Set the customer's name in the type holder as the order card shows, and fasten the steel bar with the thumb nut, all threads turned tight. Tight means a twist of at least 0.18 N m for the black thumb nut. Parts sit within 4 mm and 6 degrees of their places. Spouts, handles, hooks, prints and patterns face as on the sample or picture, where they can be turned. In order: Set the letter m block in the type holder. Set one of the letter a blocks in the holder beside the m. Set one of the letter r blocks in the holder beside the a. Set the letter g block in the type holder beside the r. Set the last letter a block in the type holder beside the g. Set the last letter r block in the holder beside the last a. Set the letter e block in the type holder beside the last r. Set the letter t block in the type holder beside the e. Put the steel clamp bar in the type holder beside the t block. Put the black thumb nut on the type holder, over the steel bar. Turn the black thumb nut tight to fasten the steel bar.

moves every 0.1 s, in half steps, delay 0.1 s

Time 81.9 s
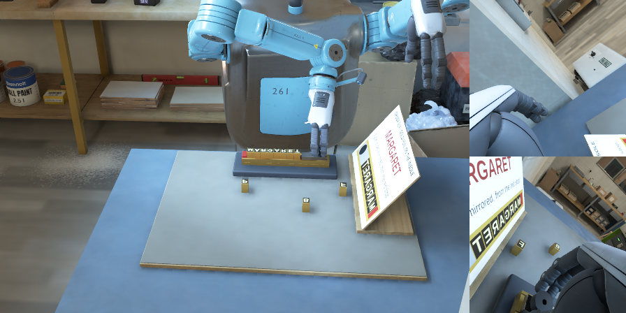C532 R548683555501600498472499404022t514526624i524563625m506565625e488607571 L586614514500600500492500600096t515512623i521394624m504394625e623600590

R497502499502438499500t500499500i500503500m500503500
R497502499502414499500t499496500i500506500m500506500e415508492
R498502501501396502500t499496499i500507500
R498500501501386502500
R498500501500392500500t500499500e405528503
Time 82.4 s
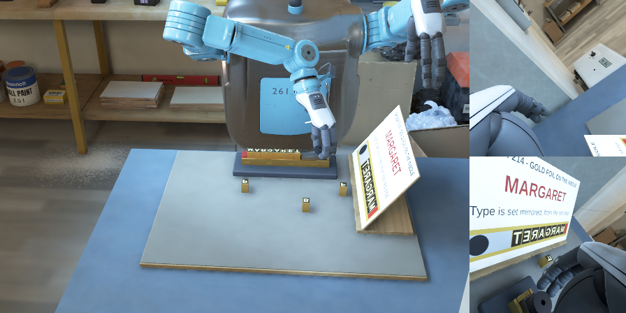C532 R548683555500600500549500413034t515522624i524570625m506571625e466611569 L586614514500600500492500600096t515512623i521394624m504394625e623600590

R498500501499406498500e429512511
R500498500500416500500
R502498499502422499500
R501500497502426499500e479536491
R499500498500428500500
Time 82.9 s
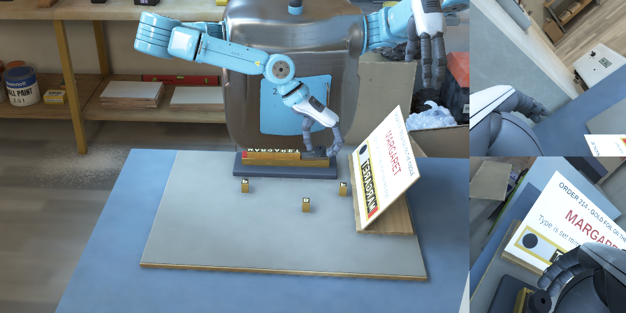C532 R548683555501600501596500471034t515522624i524571625m506571625e455617569 L586614514500600500492500600096t515512623i521394624m504394625e623600590

R500500500498424501500
R500502500500416500500
R500502500500410500500e537564473
R501502502500398500500
R503500501498386501500
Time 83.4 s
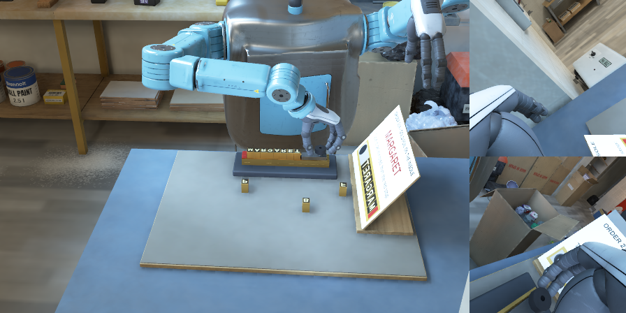C532 R548683555500600501582499557034t515522624i524571625m506571625e461634562 L586614514500600500492500600096t515512623i521394624m504394625e623600590

R503500501497380499500e607526482
R503500501500380500500
R503500503498392501500
R501500504498408501500t501503500i500499500m500498500e590498505
R500500500498434501500t501506500i500493500m500495500
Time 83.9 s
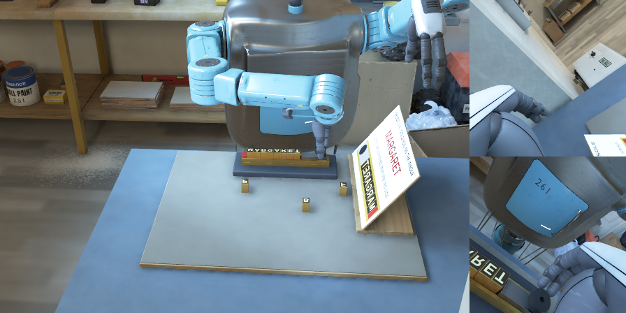C532 R549683556501600501507499600034t515522624i524571625m506571625e488639560 L586614513500600500492500600096t515512623i521394624m504394625e623600590

R499500498496460501500
R500500500496480501500t500505500i499496500m500495500
Rt500504500i499500500m500495500
Rt499500500i499499500m500501500
Rt500505498i500496499m500499499
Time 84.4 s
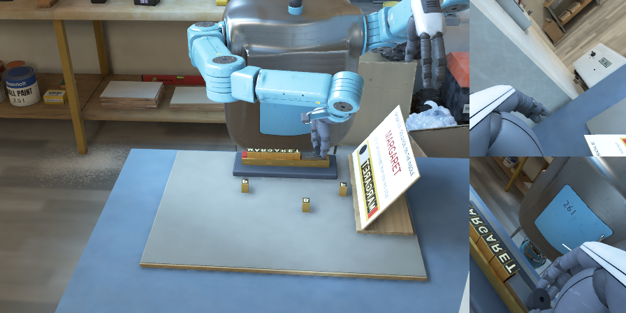C532 R549683556501600500487500599023t515528624i524566625m506565625e493638561 L586614514500600500492500600096t515512623i521394624m504394625e623600590

Rt501511497i499493498m500497498
R500500500500510500500t501515496i499491498m500494498
R500500500500524500500
R500500500500546500500t501514496i499491498m500496499e459498495
R500500500500568500500t502514496m500495499
R497500499500592500500t503512497i499492498m500496499e410496495
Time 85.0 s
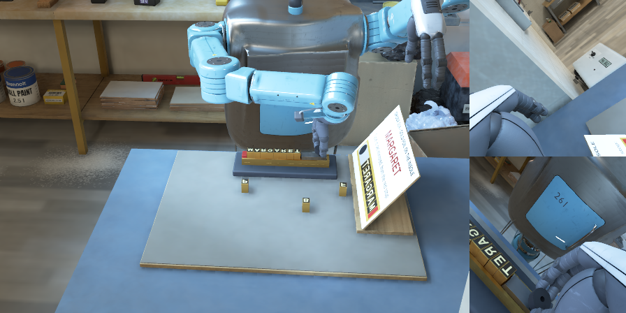C532 R549683555500600499512501599019t514530624i524565625m506563624e484638560 L586614513500600500492500600096t515512623i521394624m504394625e623600590

R497500499502608499500t503509497i499494498m500498499
R498500501502616499500t503510497e389480512
R498500501500616500500t504512497i499493498m500497499
R498500501499610498500t504514497i498492498m499496499
R498500501499602498500t504515496m499495498e439432530
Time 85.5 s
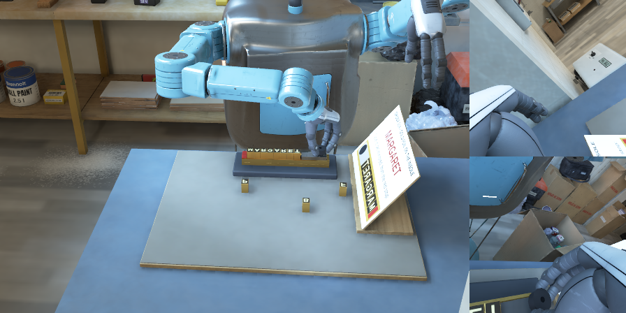C532 R548683555499600500590501543019t514529624i524564625m507563624e458632563 L586614514500600500492500600096t515512623i521394624m504394625e623600590

R499500503501592497500e470408533
R501500502502580499500
R501500502500570500500
R501500502500568500500
R501500502500570500500e525460514
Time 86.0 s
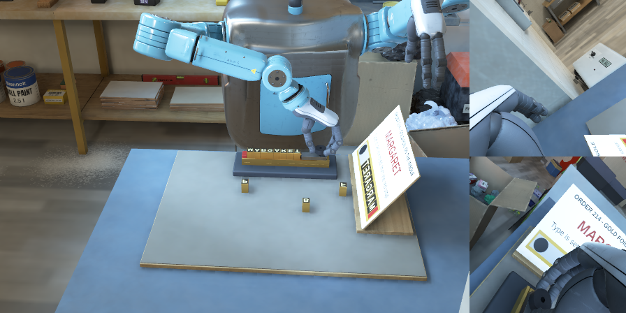C532 R548683555500600500595500469018t514530624i524564625m506562624e457610572 L586614513500600500492500600096t515512623i521394624m504394625e623600590

R501500502500572500500e518508491
R501500502500574500500t506514496e521532477
R503500501498588501500
R503500503499606503500
R503500503498612501500
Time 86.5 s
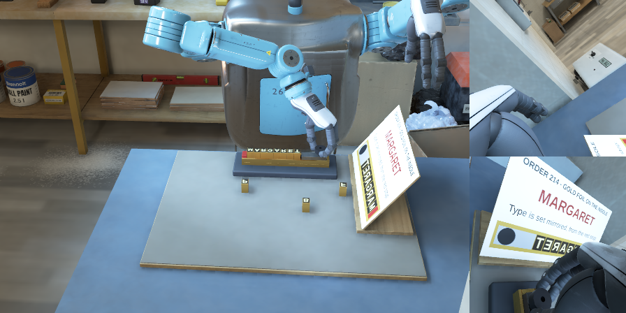C532 R548683556501600501550500413018t514530624i524565625m506562624e468610569 L586614513500600500492500600096t515512623i521394624m504394625e623600590

R505500502498608501500t504512497i499492498m500496499
R505498502498590501500t502505499i500497499m500498500
R505500502499568503500t500499500i500501500m500501500e569496507
R503500501501540502500i500501500
Rt501498500i500502500m500502500
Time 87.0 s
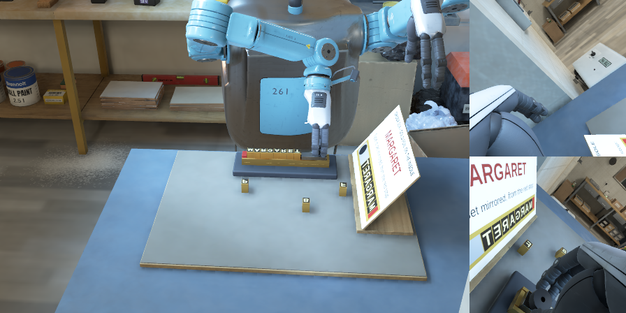C532 R548683556501600500473500404021t513529624i524566626m505564625e488608570 L586614513500600500492500600096t515512623i521394624m504394625e623600590

R502500499500486500500t501498500i500502500m500502500
R502500499500460500500t501495500i500505500m500504500
R500500500500432500500t501495500m500506500e439504494
R497500499500410500500m501506500
R497500499500394500500m501503501e395518496
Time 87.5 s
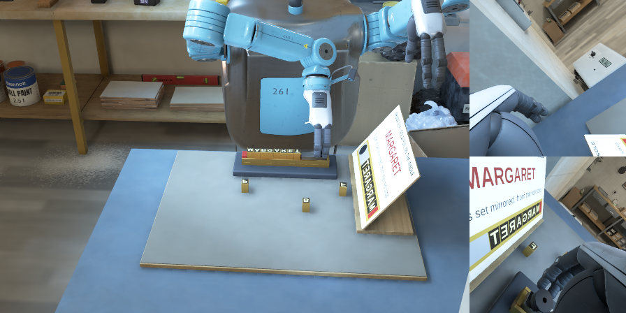C532 R548683556501600500506500400031t515524624i524571626m506569625e476610568 L586614514500600500492500600096t515512623i521394624m504394625e623600590

R497500499500388500500
R499500498500396500500e413528504
R499500498499408498500e439516509
R501500497499416498500
R501498497500422500500
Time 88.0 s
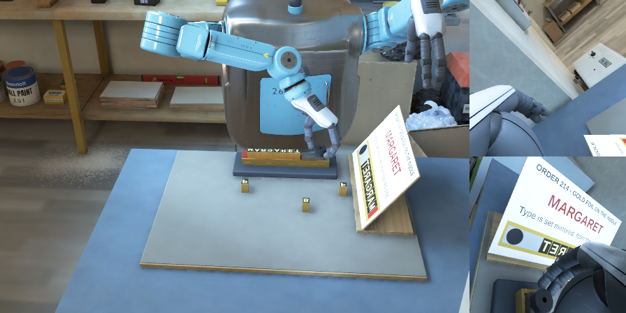C532 R548683556500600500584500445033t515523624i524571626m506571625e456615569 L586614513500600500492500600096t515512623i521394624m504394625e623600590

R501500497500426500500e482542488
R501500497500426500500
R499502498500420500500
R500500500500410500500e527564475
R500500500500402500500
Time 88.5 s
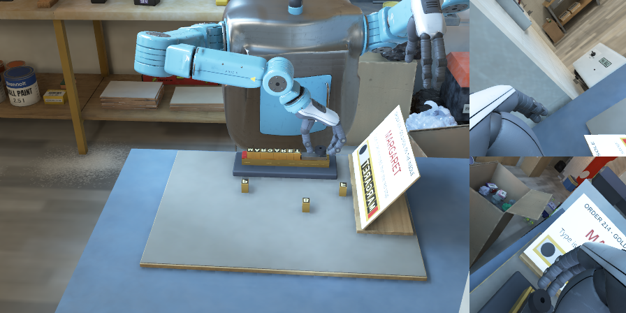C532 R548683555500600500599500513033t515523624i524572626m506571626e456630564 L586614514500600500492500600096t515512623i521394624m504394625e623600590

R503500501500394500500
R503502501499386498500e594536478
R503500501499382498500
R503500501498386501500
R503500501498400501500e602500503
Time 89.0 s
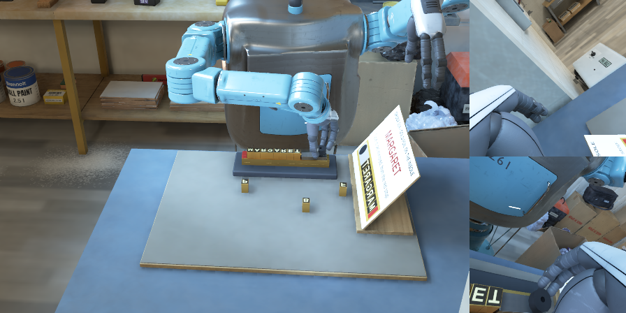C532 R548682555501600501542499591033t515523624i524572626m506571626e480640560 L586614514500600500492500600096t515512623i521394624m504394625e623600590

R500500500498418501500t500503501i500495500m500496500
R499500498496444501500t500504501i500494500m500495500
R500502500496468501500t500505500i500494500m500494500
R500500500498486501500t500506500i500494500m500494500
Rt500502499i500498499m500499499
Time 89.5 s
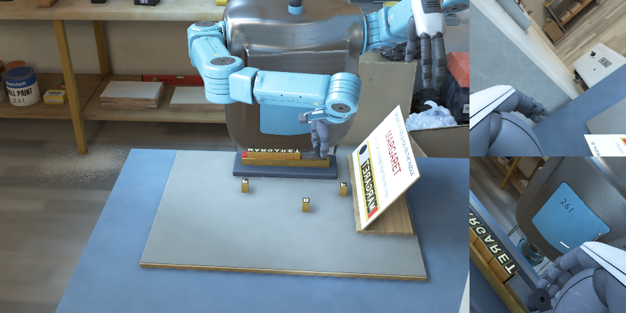C532 R549683556501600500488500599024t515527625i524566626m506566626e493639561 L586614514500600500492500600096t515512623i521394624m504394625e623600590

Rt501506499i499497499m500499499
Rt501510497i499495498m500497498
R500500500500504500500t501511497
R500500500500512500500t501511497i499493498m500495498
R500500500500528500500
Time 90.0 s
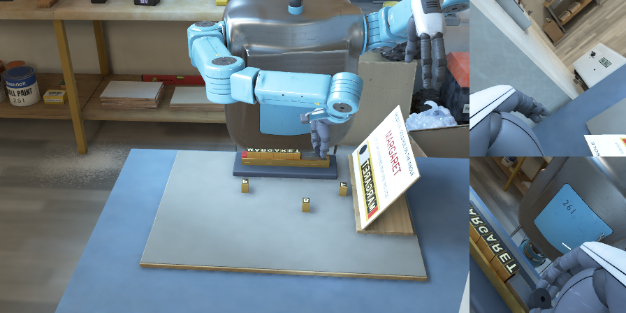C532 R548683555501600500491500600021t515529624i524565625m507565625e492639561 L586614513500600500492500600096t515512623i521394624m504394625e623600590

R500500500500554500500e452496493
R500500500500578500500
R499500498500598500500e404492497
R499500498500610500500
R498500501500616500500
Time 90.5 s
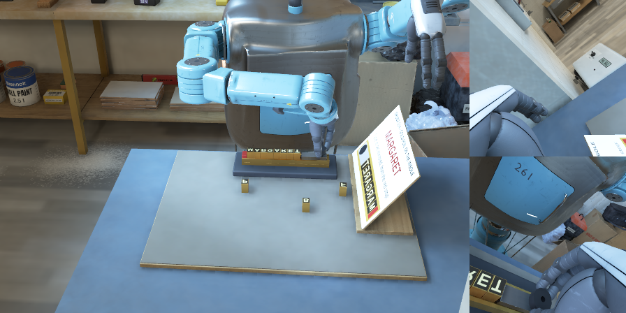C532 R548683555500600499561501579020t515529624i524565625m507564624e471638560 L586614514500600500492500600096t515512623i521394624m504394625e623600590

R498500501500614500500t502513497i499493499m499495499e403466521
R500500500501606497500t502514496i499492498
R500500500501598497500t503515496m500494498e448424531
R500500500501588497500t503516496i498491498m500494498
R500500500500576500500e500408532
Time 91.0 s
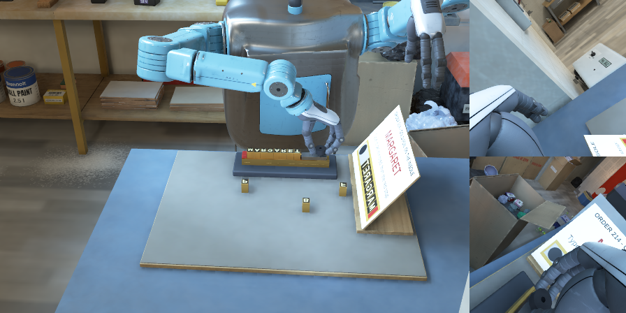C532 R548683555500600500600500498019t514529624i524564625m506563625e454622567 L586614514500600500492500600096t515512623i521394624m504394625e623600590

R500500500500570500500
R501500502502570499500e522436524
R501500502502572499500t503511497i499493498m500496499e517480504
R501500502500574500500e518518485
R503500501500580500500t504513496i498492497m500495498e528534474
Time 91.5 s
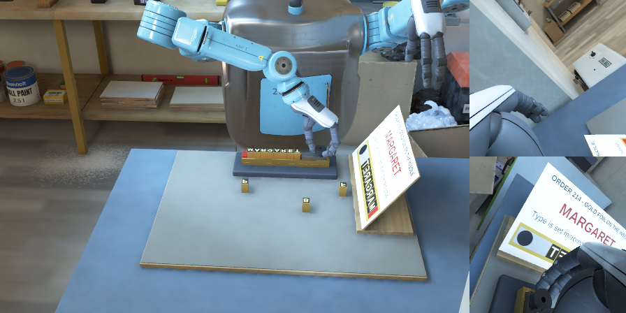C532 R548683556500600500574500432019t514530624i525564626m506564625e459611570 L586614513500600500492500600096t515512623i521394624m504394625e623600590

R503500501500596500500t504514496i498491497m500494498
R503500501500610500500t504515496
R503500501500612500500e607480499
R503500501500604500500t503511497i499494498m500496498
R503500501500584500500t501503499i500498499m500499499
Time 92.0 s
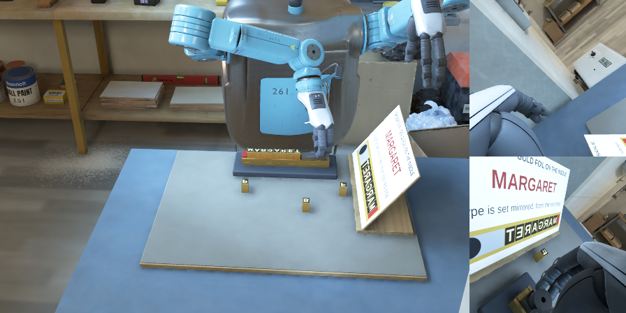C532 R548683556501600500497500400019t514529624i524564625m506563625e480610568 L586614514500600500492500600096t515512623i521394624m504394625e623600590

R503500501500562500500t500499500i500501500m500501500e559496507
R503498501501534502500t501499500i500502500m500502500
R501498502501506502500t501498500i500503500m500502500
R501500502500478500500t501498500i500503500m500502500
R500502500500452500500t500495500i500505500m500505500
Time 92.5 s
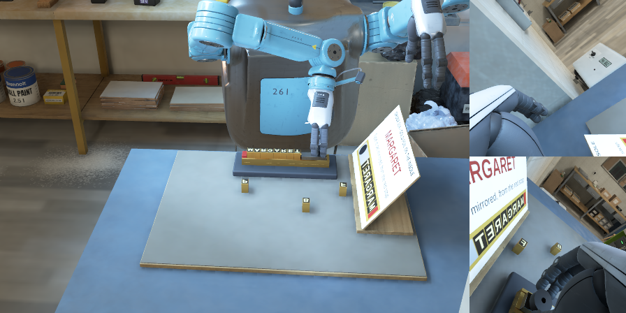C532 R548683556500600500476500403025t514527624i525567625m506567625e486610569 L586614514500600500492500600096t515512623i521394624m504394625e623600590

R499500498500424500500t501495500i499504500m500506500
R497500499502404499500m500504500e403512495
R497500499502392499500
R497500499500388500500
R499500498500398500500e419520508
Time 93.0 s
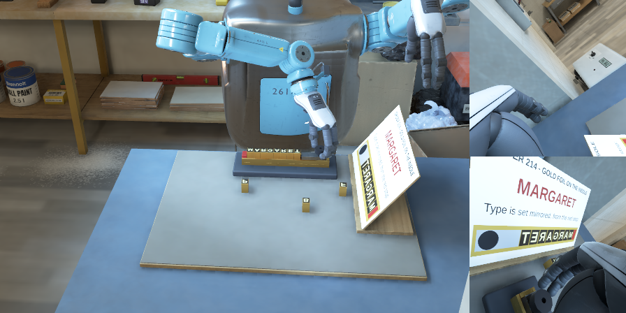C532 R548683556500600500559500419034t515522624i524571625m506572625e463615568 L586614514500600500492500600096t515512623i521394624m504394625e623600590

R499500498500410500500
R501500497500416500500
R499502498500422500500e474534493
R501500497499424498500e486538491
R502500499499424498500
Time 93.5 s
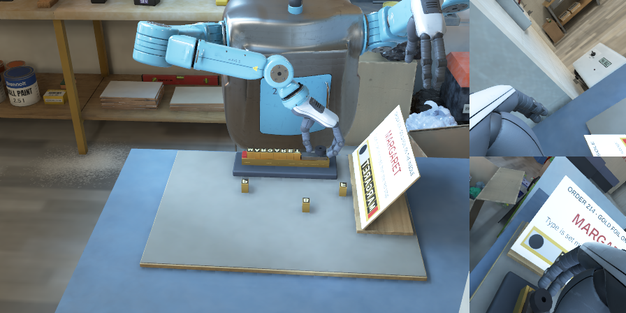C532 R548683555500600500598500482034t515522624i524571625m506572625e453622568 L586614513500600500492500600096t515512623i521394624m504394625e623600590

R502500499500416500500
R500502500501408502500
R500500500500400500500e558556473
R503500501500390500500
R503500501500384500500e602524481
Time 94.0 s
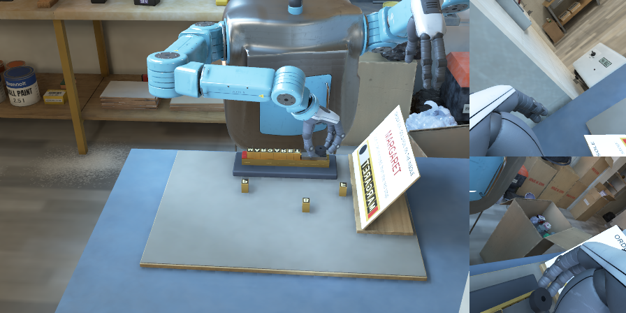C532 R548683555500600500578500563034t515522624i524571625m506572625e465638561 L586614513500600500492500600096t515512623i521394624m504394625e623600589

R502500499498382501500
R502500499497392499500
R501500502498406501500t500501500e595498506
R500500500498428501500t500506500i500495500m500494500
R500500500498452501500m500490500
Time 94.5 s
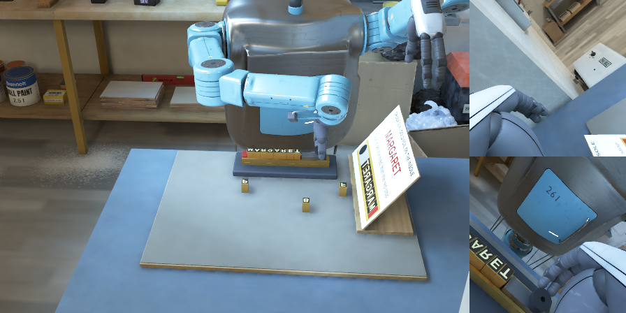C532 R548683555501600501498499600032t515523624i524570625m506571625e490639561 L586614514500600500492500600096t515512623i521394624m504394625e623600590

R500502500499476503500m500496500
Rt500504500i500495500m500495500
R500500500498498501500t500499500i500495500m501500500
Rt501503499i500499499m500498499
R499500498t501509497i499497498m500496498
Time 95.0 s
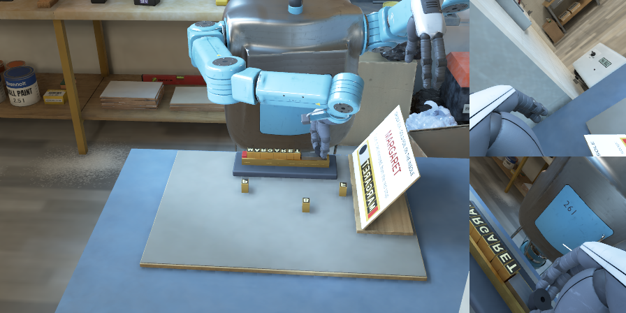C532 R548683556500600500487500599023t515527624i524565626m506564625e493639561 L586614514500600500492500600096t515512623i521394624m504394625e623600590

R499500498500508500500t502516496i499495498m500494498
R499500498500518500500i499494498m500494498
R499500498500538500500t501511497i499494499e465496494
R500500500500562500500t501508498i499495499m500495498
R497500499498586501500
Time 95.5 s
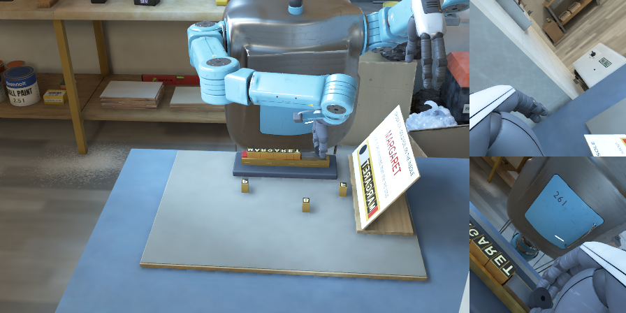C532 R548683555500600500514500599020t515530624i523565625m506564625e486639560 L586614514500600500492500600096t515512623i521394624m504394625e623600590

R497500499500604500500t501509497e394496499
R497500499500614500500t501509498
R497500499500618500500t501511497i500494498m499494498e391470519
R498500501501612497500t502512497i499493498
R498500501501604497500t502513497m499493498e432438529
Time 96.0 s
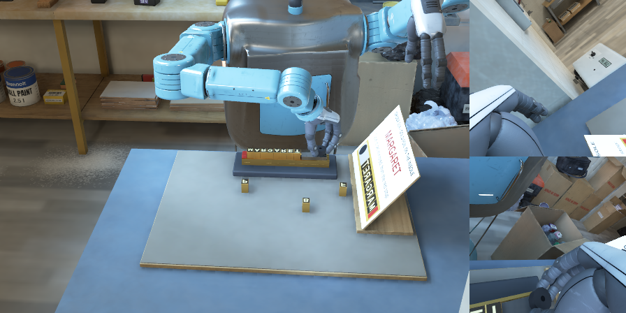C532 R548683555500600500591501541020t515529624i524565625m506563625e459634563 L586614514500600500492500600096t515512623i521394624m504394625e623600590

R500500500499594498500
R500500500500584500500e484412530
R500500500499576498500
R501500502499572498500
R501500502502572499500t500510497i500495499m500496498e522460513
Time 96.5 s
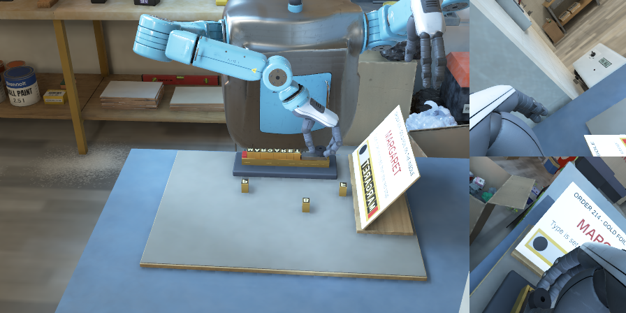C532 R548683555500600499594500466019t515529624i523565625m506562625e456613570 L586614514500600500492500600096t515512623i521394624m504394625e623600590

R501500502502576499500t501511497e517504493
R500500500500578500500t501513496i500494499m500495498e521536477
R500500500500590500500t502514496m500494498
R503500501500606500500
R503500501500612500500t502515496i498492498m500493498
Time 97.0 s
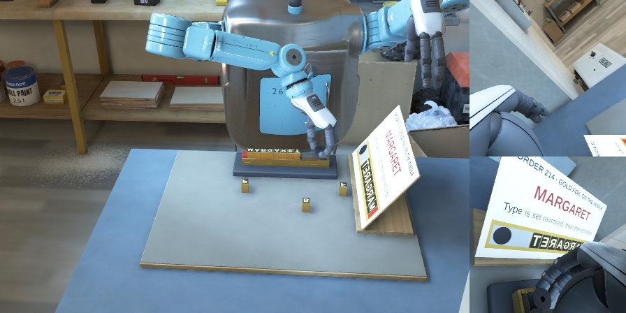C532 R548683556500600500543500410019t514529624i524564625m506563625e467614567 L586614514500600500492500600096t515512623i521394624m504394625e623600590

R503500501500610500500t502513496i499493498
R503500501500594500500t502506499i500497499m500497499e592490505
R503500501500572500500t501500500i501501500m500501500
R503500501500542500500t501499500i500502500m500502500
R502500499501518502500t501499500i500503500m500502500
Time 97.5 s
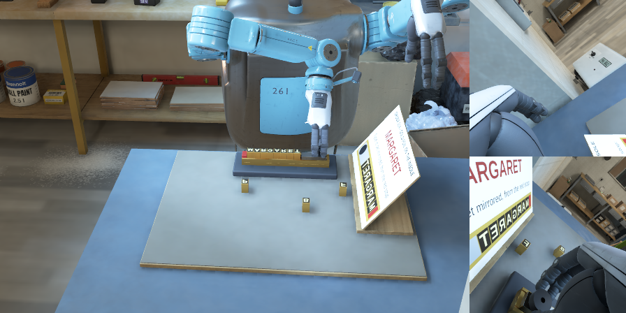C532 R548683556501600499471500404022t513527624i525565625m506564625e487612568 L586614514500600500492500600096t515512623i521394624m504394625e623600590

R500500500501490502500t501499500i500503500m500502500
R500500500500462500500t501497500i500504500m500504500
R498500501502434499500t501495500i500504500m500505500
R497502499503412501500t501496500e412506496
R499500498500396500500t501498500m500503500
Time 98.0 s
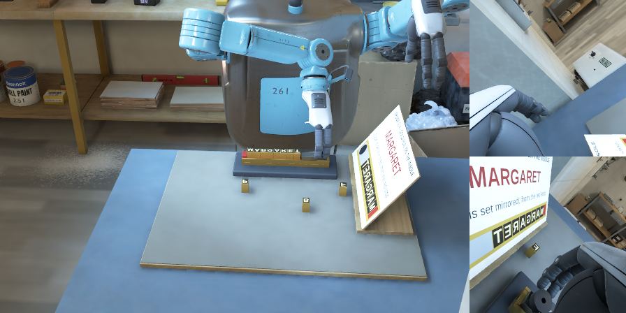C532 R548683556500600500513500401032t514522624i524570625m506570625e476613567 L586614514500600500492500600096t515512623i521394624m504394625e623600590

R500500500500386500500
R497500499500392500500i499501500e408530506
R499500498500406500500e433514511
R501500497502416499500
R501500497502420499500
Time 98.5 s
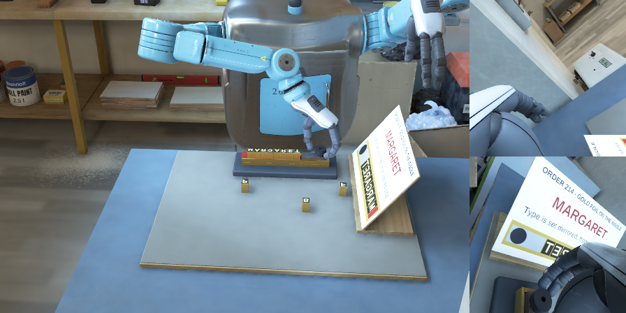C532 R548683556499600500587501451034t515522624i524571625m506571625e455619568 L586614514500600500492500600096t515512623i521394624m504394625e623600590

R499500498501422497500e483534494
R500500500499422498500
R502500499498418501500
R502502499500410500500
R502502499500402500500e553554475
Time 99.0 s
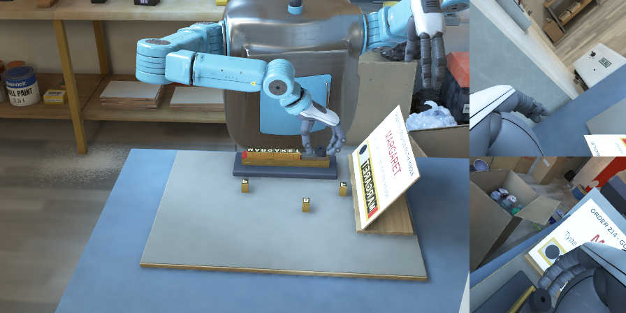C532 R548683555500600501595500532034t515522624i523571625m506571625e456633564 L586614513500600500492500600096t515512623i521394624m504394625e623600590

R500500500500392500500
R503498501498384501500
R503500501500382500500e611516487
R503502501500388500500
R501500502498402501500
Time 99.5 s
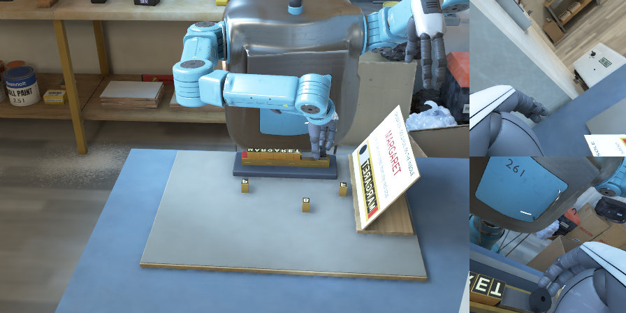C532 R548683555501600501523499597034t515522624i523571625m506571625e481640560 L586614513500600500492500600096t515512623i521394624m504394625e623600589

R500500500498422501500t500504500i500496500m500496500e576492509
R500500500498446501500t500505500i500491500m500495500
R500500500496468501500i500491500
Rt500504500i500496500m500495500
R499500498t500504500i500501500m500495500
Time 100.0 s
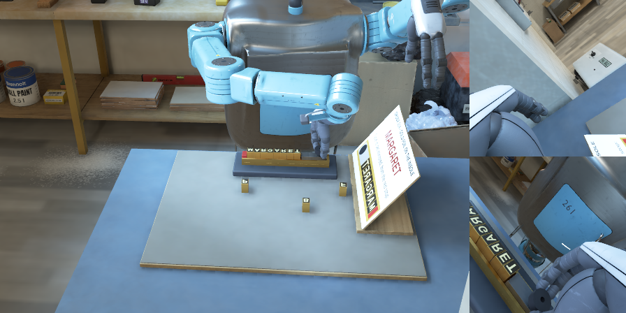C532 R548683556501600500487500599023t515527624i524565626m506565625e493639561 L586614514500600500492500600096t515512623i521394624m504394625e622600590

R499500498500500500500t500504500
Rt500501499i500497499m500500499
Rt501506498i499492498m500497498
R499502498500504500500t501507498
R499500498500514500500t501509498m500496499
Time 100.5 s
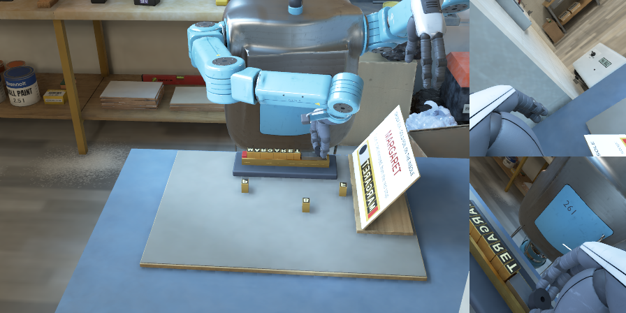C532 R548683555501600500490500599020t515529624i524565625m506563625e493639561 L586614514500600500492500600096t515512623i521394624m504394625e623600590

R499500498500532500500t501509498i499492498m500496499
R499500498500556500500t502511497m500495498
R499500498500578500500t502512497i499491498m500495498e424498493
R499500498500600500500t503513497
R497500499500614500500m500495498
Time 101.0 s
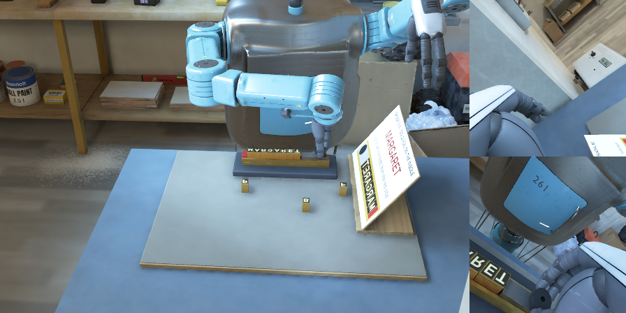C532 R548683555500600500544500590019t514530624i524565625m506563624e477639560 L586614514500600500492500600096t515512623i521394624m504394625e623600590

R497502499500618500500e387482514
R497502499500614500500
R498500501501606497500e427444527
R498500501501598497500e450424531
R498500501499588498500
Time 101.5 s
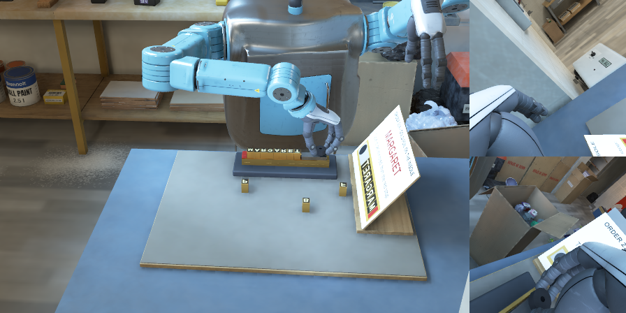C532 R548683555500600500600500503018t514530624i524565626m506563624e455628565 L586614514500600500492500600096t515512623i521394624m504394625e623600590

R500500500499578498500
R500500500499572498500e515422526
R501502502502572499500e524446516
R501502502502576499500t503508498i498493498m500498499e520496496
R501500502500580500500t504509497e521518483
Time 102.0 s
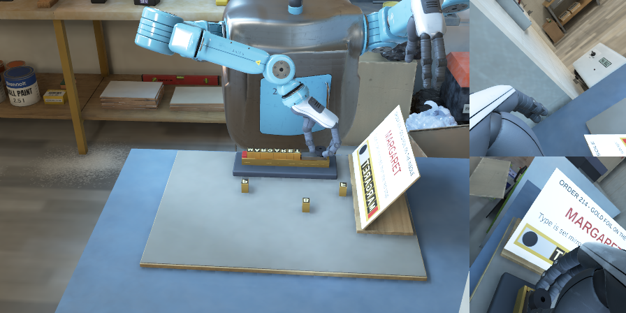C532 R548683555500600500584500446019t514530624i524564626m506563624e457614570 L586614514500600500492500600096t515512623i521394624m504394625e623600590

R501500502500590500500t505511497i498492498m500497499
R503502501500604500500t504513496m500496498
R503500501500612500500i499491497e600472497
R503500501500610500500m500496499
R503500501500596500500t502507499i499496499m500498500
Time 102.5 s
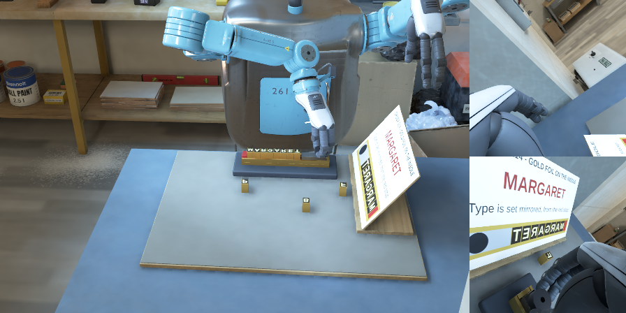C532 R548683556500600500507500400019t514529624i524564625m506562624e477611568 L586614514500600500492500600096t515512623i521394624m504394625e623600590

R503500501500576500500t500501500i500501500m500501500
R503500501500550500500t501499500i500502500m500501500e550498506
Rt501499500i500502500m500502500
R503500501501494502500t502498500i500503500m500502500
R500500500501468502500t501498500i500503501m500503500
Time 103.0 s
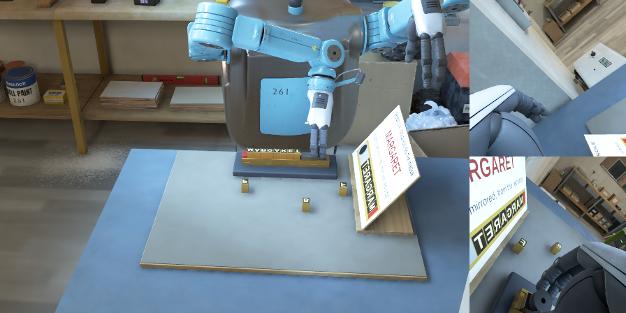C532 R548683556500600500476500403024t514526624i524567625m506565625e487610569 L586614514500600500492500600096t515512623i521394624m504394625e623600590

R500500500502440499500t501495500i500505500m500506500
R498502501502416499500t501496500i500504500m500506500e418508494
R497502499500398500500
R499500498500388500500m500502501e390524500
R499500498500392500500
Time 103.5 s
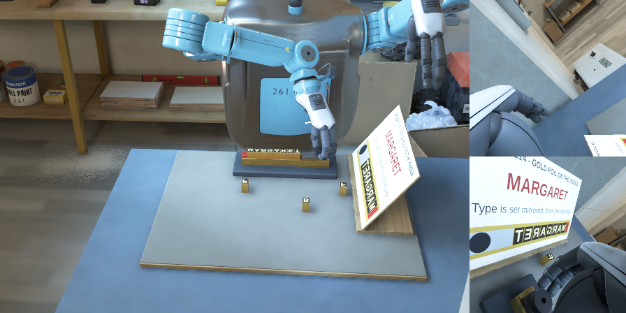C532 R548683556500600500549500413034t515522624i524571625m506571625e466614567 L586614514500600500492500600096t515512623i521394624m504394625e623600590

R500500500500404500500e430520508
R500502500502412499500
R501498497502418499500e467522502 Le500500500
R499498498499424498500
R499500498499426498500e495544487
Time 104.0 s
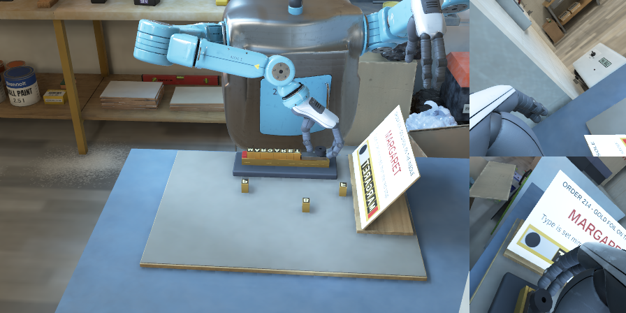C532 R548683556500600500597500474034t515522624i524571626m506572626e454621568 L586614514500600500492500600096t515512623i521394624m504394625e623600590

R501502497500422500500
R501500497500412500500
R500500500500404500500
R501500502500396500500e568548476
R503502501498388501500
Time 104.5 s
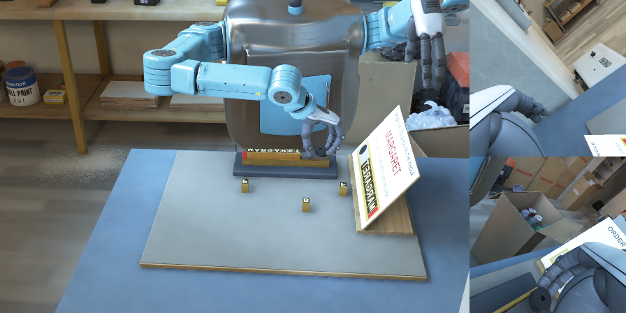C532 R548683555500600501585500553034t515522624i524571626m506571626e462636562 L586614514500600500492500600096t515512623i521394624m504394625e623600590

R504500500498382501500e608518485
R503502501500384500500
R502500499500396500500
R500500500498414501500t500503500i500497500m500497500e585494508
R500500500496440501500t500505500i500495500m500494500
